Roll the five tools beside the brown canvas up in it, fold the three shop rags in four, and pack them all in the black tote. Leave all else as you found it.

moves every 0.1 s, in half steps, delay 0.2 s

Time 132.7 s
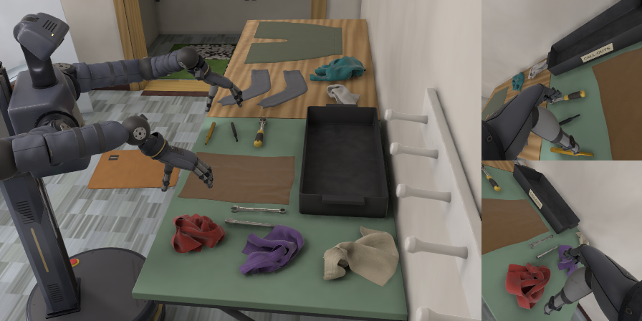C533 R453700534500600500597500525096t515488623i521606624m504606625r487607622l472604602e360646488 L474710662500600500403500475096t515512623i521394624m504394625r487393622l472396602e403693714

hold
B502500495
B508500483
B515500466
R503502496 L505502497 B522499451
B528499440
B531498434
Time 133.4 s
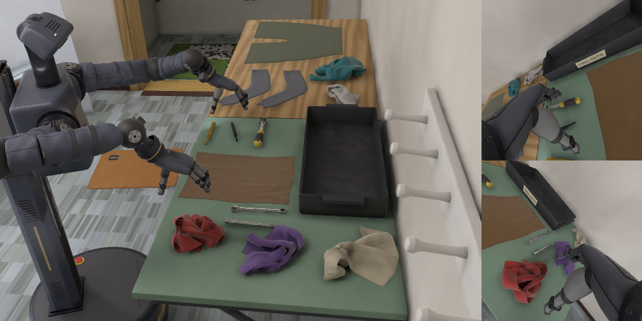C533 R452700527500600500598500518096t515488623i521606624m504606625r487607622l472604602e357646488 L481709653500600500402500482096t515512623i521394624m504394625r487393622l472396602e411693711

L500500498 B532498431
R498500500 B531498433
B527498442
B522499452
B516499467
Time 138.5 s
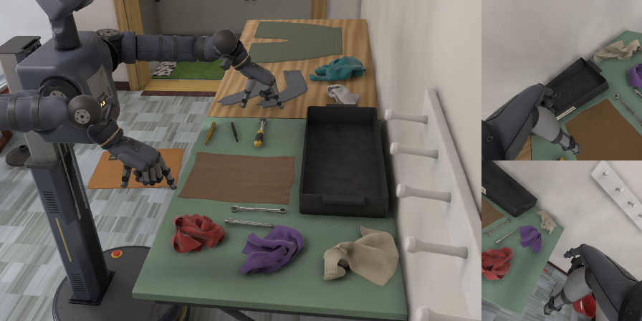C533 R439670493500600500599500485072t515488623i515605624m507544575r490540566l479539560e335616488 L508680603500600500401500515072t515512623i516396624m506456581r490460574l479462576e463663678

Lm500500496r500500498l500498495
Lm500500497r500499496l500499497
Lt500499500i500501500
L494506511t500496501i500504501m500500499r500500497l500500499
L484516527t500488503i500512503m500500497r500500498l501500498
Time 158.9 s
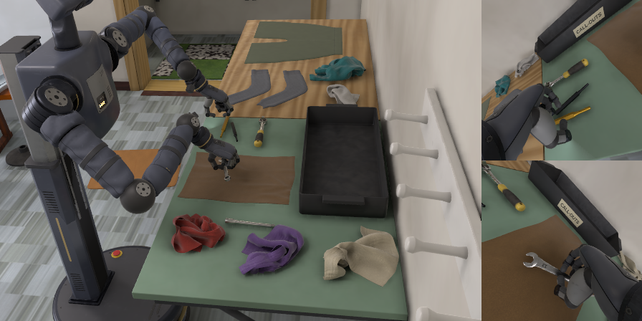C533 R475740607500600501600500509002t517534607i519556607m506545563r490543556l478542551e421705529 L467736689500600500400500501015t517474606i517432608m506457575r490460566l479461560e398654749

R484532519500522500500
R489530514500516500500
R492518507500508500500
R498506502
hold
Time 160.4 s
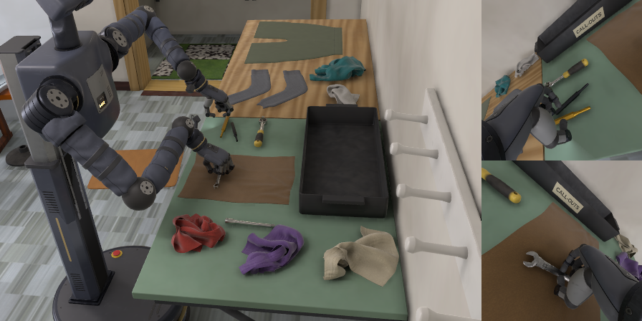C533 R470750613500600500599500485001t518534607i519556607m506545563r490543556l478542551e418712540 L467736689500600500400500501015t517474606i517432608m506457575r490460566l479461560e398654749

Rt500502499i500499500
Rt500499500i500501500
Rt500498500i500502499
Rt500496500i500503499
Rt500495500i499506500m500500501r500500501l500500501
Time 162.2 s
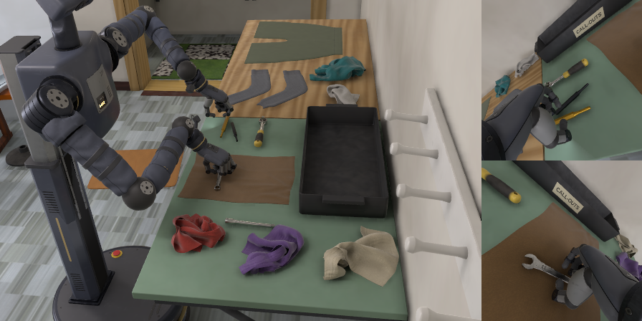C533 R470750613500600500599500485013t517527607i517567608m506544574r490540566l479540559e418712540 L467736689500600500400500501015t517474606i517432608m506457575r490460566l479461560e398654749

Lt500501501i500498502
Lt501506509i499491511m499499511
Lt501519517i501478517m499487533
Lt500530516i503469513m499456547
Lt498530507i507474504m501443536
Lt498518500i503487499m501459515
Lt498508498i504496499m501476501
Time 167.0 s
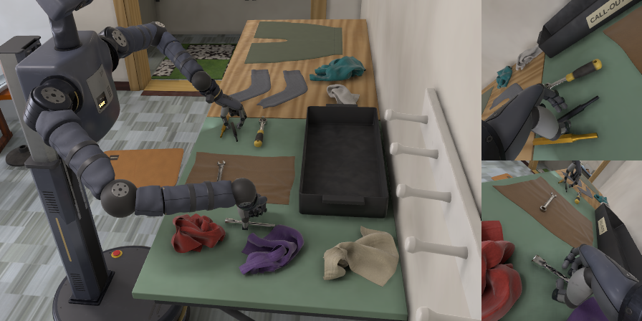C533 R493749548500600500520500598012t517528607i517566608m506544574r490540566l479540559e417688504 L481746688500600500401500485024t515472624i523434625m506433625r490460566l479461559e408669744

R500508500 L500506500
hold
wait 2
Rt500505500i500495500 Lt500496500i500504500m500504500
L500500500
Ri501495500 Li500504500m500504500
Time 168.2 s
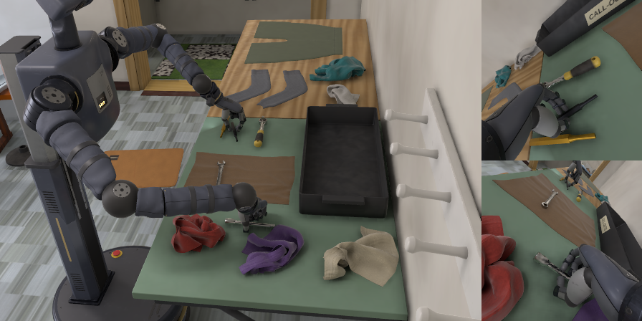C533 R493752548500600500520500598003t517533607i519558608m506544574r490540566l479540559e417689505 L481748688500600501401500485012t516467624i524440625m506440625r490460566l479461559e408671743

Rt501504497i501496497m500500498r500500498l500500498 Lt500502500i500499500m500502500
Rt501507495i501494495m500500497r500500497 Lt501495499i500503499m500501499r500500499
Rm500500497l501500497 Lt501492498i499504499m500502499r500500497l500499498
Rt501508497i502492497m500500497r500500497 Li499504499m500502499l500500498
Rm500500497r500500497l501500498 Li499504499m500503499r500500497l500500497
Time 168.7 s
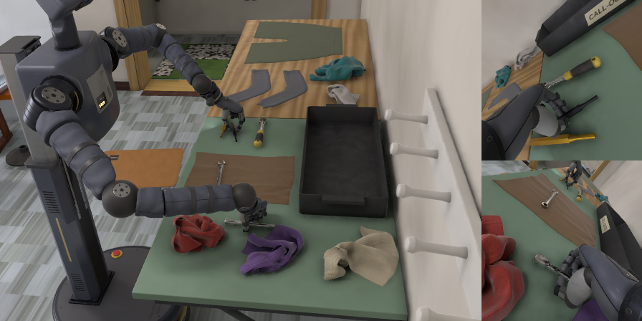C533 R493753547500600500520500598000t518534606i519556607m507544572r490540564l479540558e417689505 L481748688500600501401500485010t515467624i524443625m506443625r490460566l479461559e408671743

Rm500500497l500500498 Ll500500498
Ri500493496m500500497r500500497l500500498 Lr500499498l500499498
hold
Rm500500497r499501497l500501498
hold
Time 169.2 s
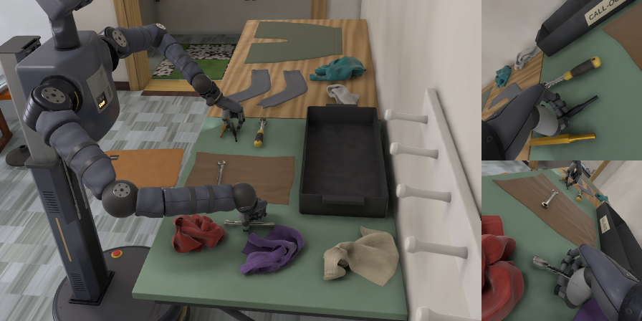C533 R493752547500600500520500598000t517535606i520555608m507544567r491540560l479540554e417689505 L481748688500600501401500485008t515466624i523444625m506444625r490460562l479460556e408671743

hold
Rm500501498r500501499l500501498
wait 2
R500492500r500501499 L500494500
R500484500 L500486500
R500476500 L502476500
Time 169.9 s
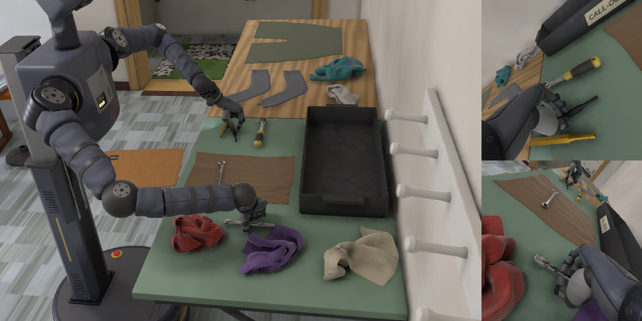C533 R493752548500600500520500598000t518535606i519555608m507545563r490542557l478542551e417689505 L481748688500600501401500485007t515466624i523444625m506444625r490459562l479460555e408671743

R500472500 L502472500t500496499i500503499m500502499r500499499
R500472500 L500472500498500500500t500497499
R500474502 L500476500t500497499i500502499m500502499r500499498l500500499
R500482502 L500484500t499501502i501502501m500502501r500501505l500501505
Lm500502502
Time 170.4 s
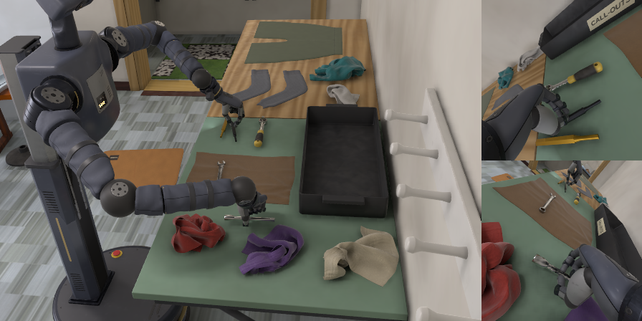C533 R493747547500600500520500598000t518535606i519555608m507545563r490542556l478542551e417687503 L481742688500600500401500485000t516459622i523448624m506447624r490459561l479460555e408668744

L500498500t500500502i500502501
Lt500496500m500502500
R496490509500506500500 Lt501494499i499503499m500503499l501500499
R490478520500514500500 Lt501490497i498505498m500505498r500500497l501500497
R483470531500520500500 Lt501494498i499503499m500503499
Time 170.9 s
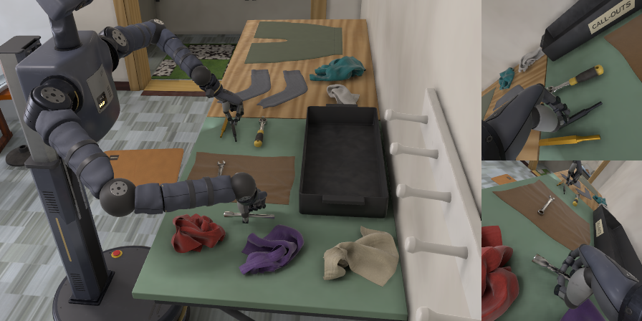C533 R493744548500600500520500598000t518535606i519555608m507545563r490542556l478542551e417686503 L481740688500600500401500485000t515460625i524449626m506449626r490460566l478461560e407667745

R481464541500526500500 Lt500497499i500501499m500502499r500500497l500500497
R480468545500530500500 Lr499499498l500499498
R480480547502532500500
R480492547502532500500 Lt500496499i499502500
R479496549500532500500
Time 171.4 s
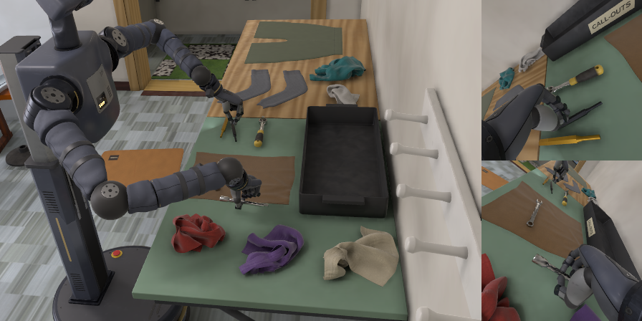C533 R489737557500600499539501592000t518535606i519555608m507545563r490542556l478542551e412684498 L481740688500600500401500485000t515458624i524450625m506450625r490459562l479460556e407667745

R479498549500532500500
R481500549502530500500 Lt500497499m500501499
R481502549502530500500 Lr500500501l500501501
R481502549500532500500
R483500550500532500500e512516521 Lr500500501
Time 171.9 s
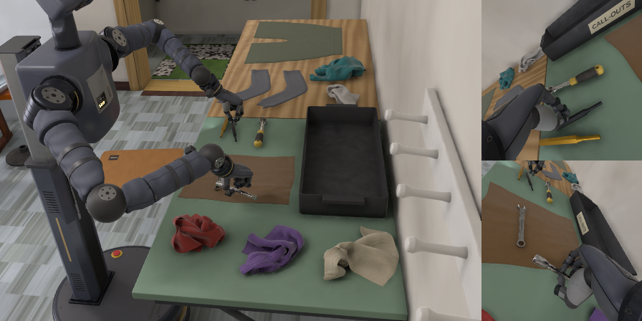C533 R484736570500600500564500577000t518535606i519555608m507545563r490542556l478542551e411686497 L481740688500600500401500485000t515459625i523450626m507450625r490459562l479460556e407667745

R483502550500532500500e515518526
R483504550500530500500t501507497i502492495r500501500
R483504550500530500500
R484502548500532500500
R482504547500532500500
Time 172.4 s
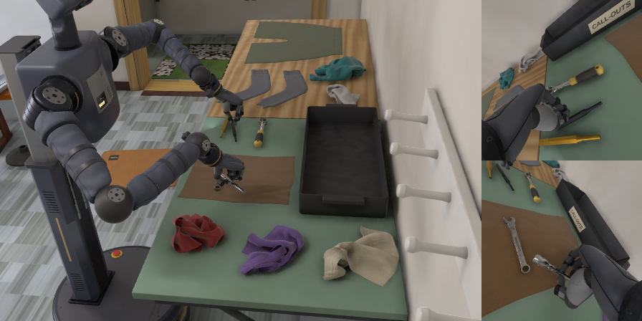C533 R479737583500600500583500555000t518535606i519555608m507545563r490543556l478542551e413691503 L481740688500600500401500485000t515459625i523450626m507449625r490459563l478461557e407667745

R482504547500532500500
R480506547500532500500
R480506545500530500500
R480506545500530500500
R478508544500530500500
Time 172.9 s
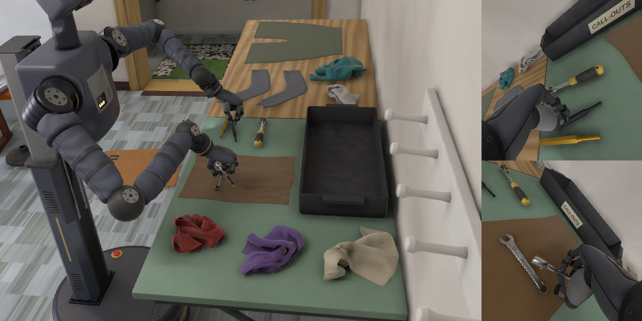C533 R475738596500600500596500528000t517535606i520555608m507545563r490543556l478542551e417701516 L481740688500600500401500485000t515459625i523450626m507449625r490459563l478461557e407667745

R477510542500530500500e510524559
R475514540500530502500e506522559
R473520539500528500500e500526559
R474532535500524500500e491526551
R479542524500520500500e486524538
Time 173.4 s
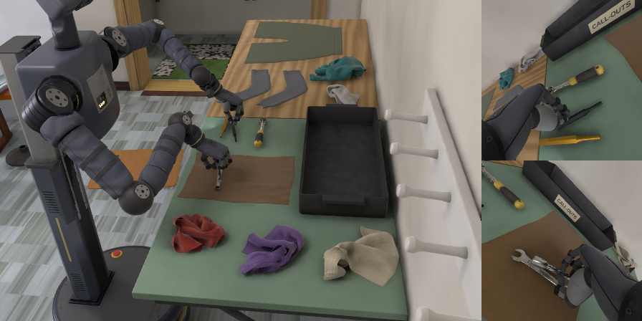C533 R468742609500600500600500497000t517535606i520555608m507545563r490543556l478542551e419710534 L481740688500600500401500485000t515459625i523450626m507449625r490459563l478461557e407667745

R487538514500512500500
R495530503
R500516500
hold
hold
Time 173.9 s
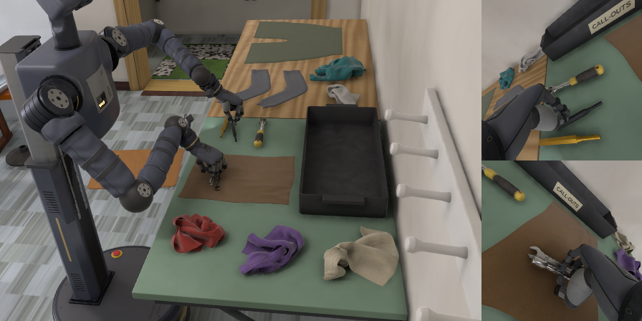C533 R464750613500600500599500485000t517534606i520555608m507545563r490543556l478542551e416714540 L481740688500600500401500485000t515459625i523450626m507449625r490459563l478461557e407667745

hold
R500500500t501505498i500494497
Rt500501499i500498499
Rt500499500i500501500
Rt500498500i500502500
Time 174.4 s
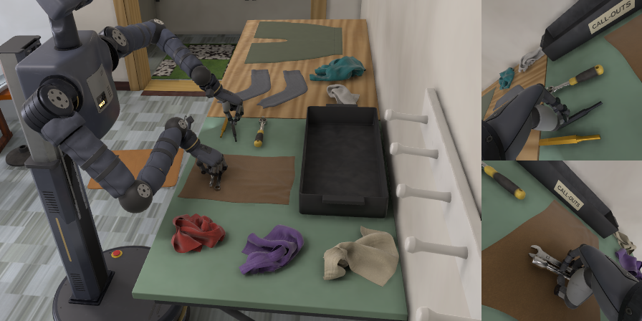C533 R464751613500600500599500485001t517534606i520555608m507545563r490543556l478542551e416714540 L481740688500600500401500485000t515459625i523450626m507449625r490459563l478461557e407667745

Rt500496501i500503499
Rt500495500i500505499m500500501
Rt500498500i499506500m500499505r500500503l500499501
Rt500500499m500499506r500497506l500498505
Rm500500506r500499504l500499504
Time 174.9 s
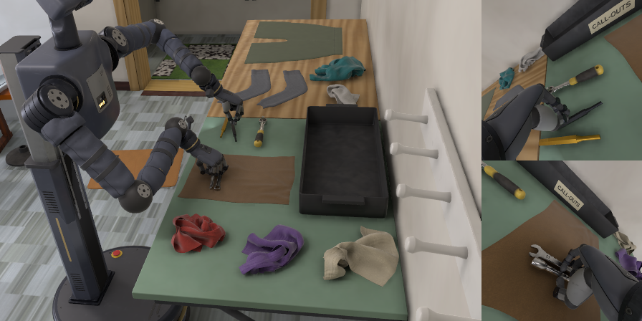C533 R464751613500600500599500485007t517530607i519559607m507545563r490543556l478542551e416714540 L481740688500600500401500485000t515459625i523450626m507449625r490459563l478461557e407667745

Ri499502500m500500506r500498504l501499506
Rm500500505r500498503
Ri499501500r500498503l501499504
Rr500500502
Rl500500501
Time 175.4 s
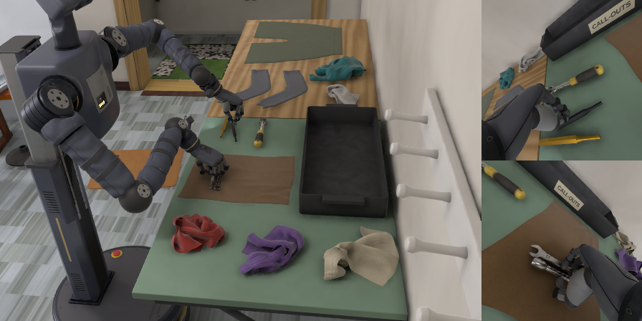C533 R464751613500600500599500485009t517530606i518564607m507544573r490540563l479539558e416714540 L481740688500600500401500485000t515459625i523450626m507449625r490459563l478461557e407667745

Rr500501501
Ri499500501
Rr500500501
hold
R500490498
R500470498
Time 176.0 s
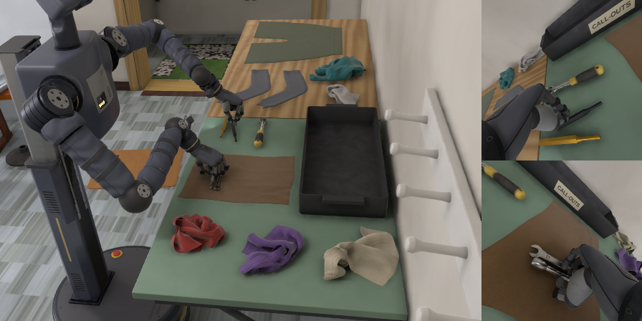C533 R464751613500600500599500485009t517530606i518564608m507544574r490540566l479539560e416714540 L481740688500600500401500485000t515459625i523450626m507449625r490459563l478461557e407667745

R498450500
R496442497498498502500i500499499
R497440493498496502500e522480494
R495446483500494500500e518480481
R490452469500492500500
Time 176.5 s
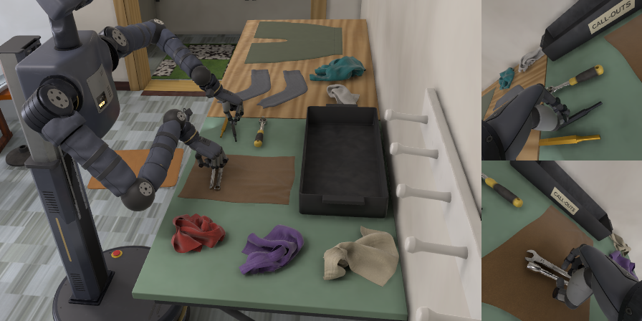C533 R464742613500600500599500486009t517530606i517564608m507544574r490540566l479539560e418712540 L481740688500600500401500485000t515459625i523450626m507449625r490459563l478461557e407667745

R484456458500492500500
R481458447500492500500
R477462434500492500500
R473466423500492500500
R470472412500492502500e464476411
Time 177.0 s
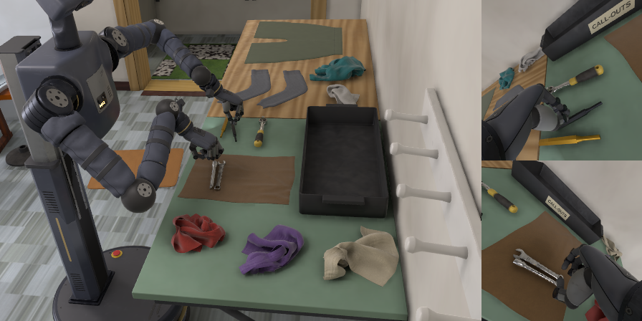C533 R460728602500600500600500493009t517530606i518564608m507544574r490540566l479539560e418707527 L481740688500600500401500485000t515459625i523450626m507449625r490459563l478461557e407667745

R468478407500492502500e453470404
R468484407500492500500e441468404
R471490416500494500500
R476496431500496502500
R484498452
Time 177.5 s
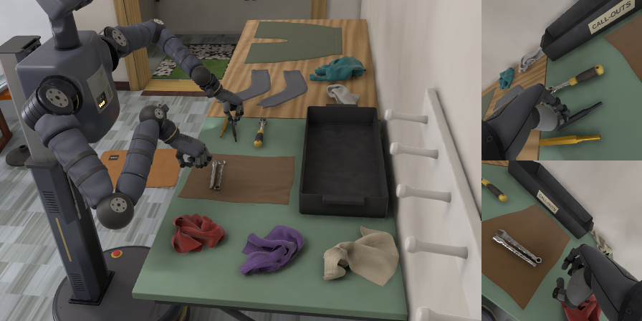C533 R452721578500600500600500501009t517530606i518564608m507544574r490540566l479539560e404700503 L481740688500600500401500485000t515459625i523450626m507449625r490459563l478461557e407667745

R492500478500498500500
hold
hold
hold
hold
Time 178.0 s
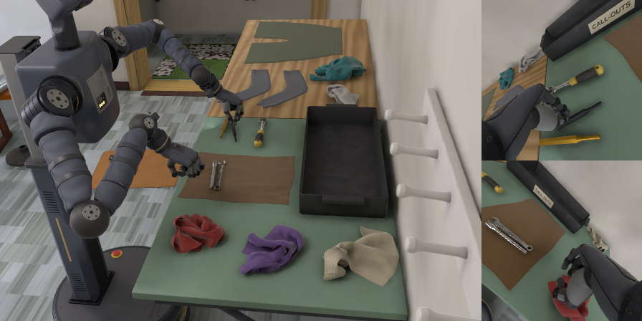C533 R449721570500600500600500503009t517530606i518564608m507544574r490540566l479539560e398697496 L481740688500600500401500485000t515459625i523450626m507449625r490459563l478461557e407667745

hold
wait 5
L498508500500502500500t500498499i500501499l501500501
L498516502500504500500t500499499i501496501m500499500r500500502l501500502
L498522502500504500500t500509500i501489500m500489500
L498526502500504500500t500513500i502485501m500486501r500500502l500500502
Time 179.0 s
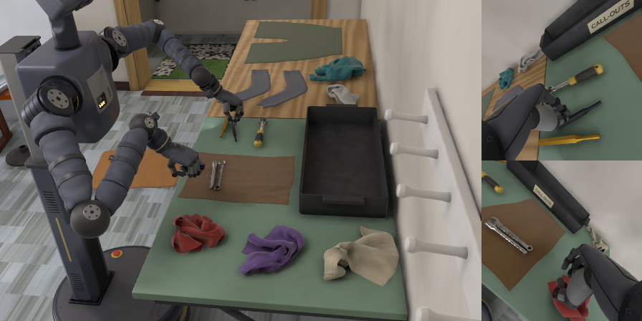C533 R449721570500600500600500502009t517530606i518564608m507544574r490540566l479539560e398697496 L481741688500600500401500486000t515459625i523451625m507449625r490459563l479461557e407667745

L498526500i500487499m500488500
L500524500r500501501
L500518500r500501501
L500514500
hold
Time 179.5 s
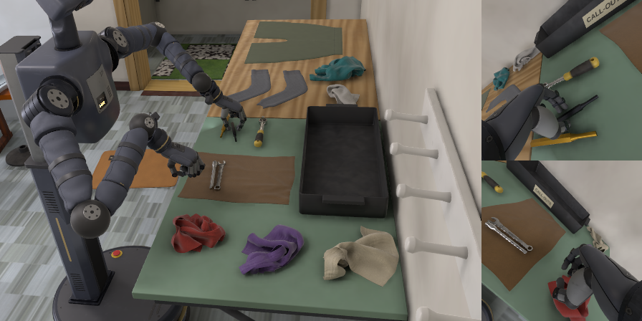C533 R449721570500600500600500502009t517530606i518564608m507544574r490540566l479539560e398697496 L480748688500600500401500489023t515472624i524434625m507435625r490460566l478461559e408670744

hold
hold
Lt501500500
hold
L500504500
hold
hold
L500502500
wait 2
Lt501495500i500505500m500505500
L500504500
Lt500495500i500505500m500505500
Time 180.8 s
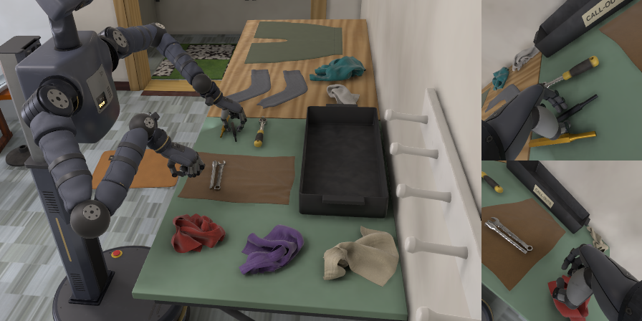C533 R449721570500600500600500502009t517530606i518564608m507544574r490540566l479539560e398697496 L480748688500600500401500489023t515473624i524434625m507435625r490460566l478461559e408670744

Lt500495500i500505500m500505500
Lt500495500i500505500m500505500
Lt500494500i500506500m500505500
L500502502t500498500i500506500m499500500
Lt501493498i499502499m499502499
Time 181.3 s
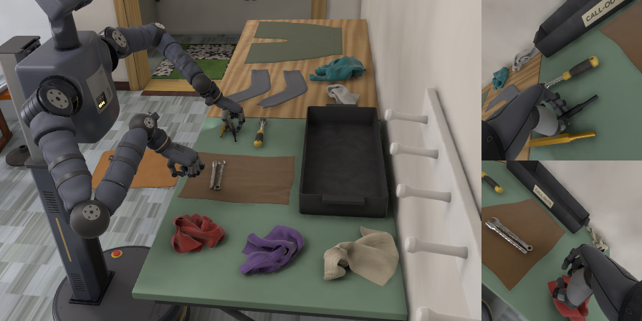C533 R449721570500600500600500502009t517530606i518564608m507544574r490540566l479539560e398697496 L480748688500600500401500489011t514468625i524443626m507443626r490460566l478461559e408670744

L500504500t501490497i499503498m499504498r500499498l500500498
Lr500500497
Lt501489497i499505498m500504498r500500497l501500497
Lm500504499r500499497l501499498
hold
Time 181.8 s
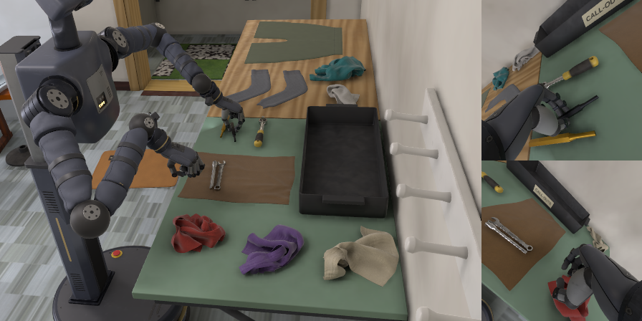C533 R449721570500600500600500502009t517530606i518564608m507544574r490540566l479539560e398697496 L480748688500600500401500489009t514467625i524444625m506444625r490460563l479461557e408670744

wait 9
L500496500
L500490500
L502484500
L502482502t501493498m500504498
L500480502m500502499
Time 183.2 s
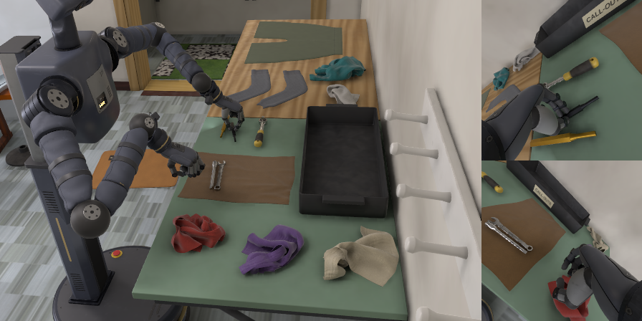C533 R449721570500600500600500502009t517530606i518564608m507544574r490540566l479539560e398697496 L480746688500600500401500489003t515463624i524446625m506445625r490459562l479460556e408670744

L500478500t500497499m500501499r500500499l500500499
L500480498t500505502i500497502m500498502r500501501l500501501
Lt500501502i500501502m500502502r500501505l500501504
L500496500t500500502i500503501
Lt500496500
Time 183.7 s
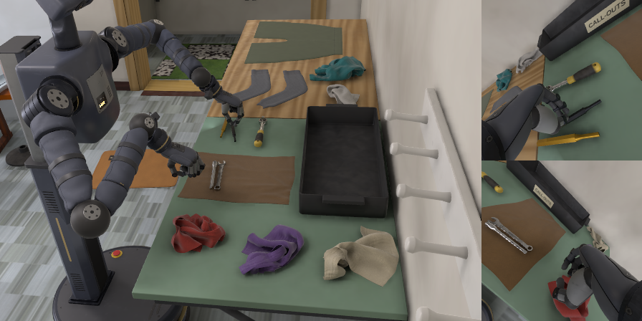C533 R449721570500600500600500502009t517530606i518564608m507544574r490540566l479539560e398697496 L480741688500600500401500489000t515461624i523446626m506447626r490460563l479461557e407667745

L500500500t500496498i500504498m500503498
Lt500499499i500498500m500503497
Lt499514502i501485503m499509489
Lt499530503i499464503m498513471
Lt498545500i494455499m500507459
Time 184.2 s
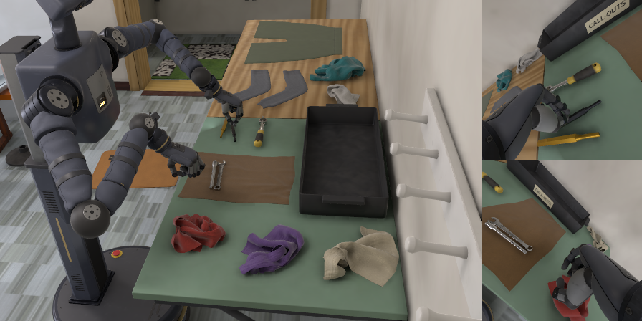C533 R449721570500600500600500502009t517530606i518564608m507544574r490540566l479539560e398697496 L481741688500600500401500489000t515460624i524448626m506451624r490460566l479461560e407667745

Lt501537498i492464496m501497464
Lt501524496i493480495
Li496492497
hold
Lt500498500i499502500
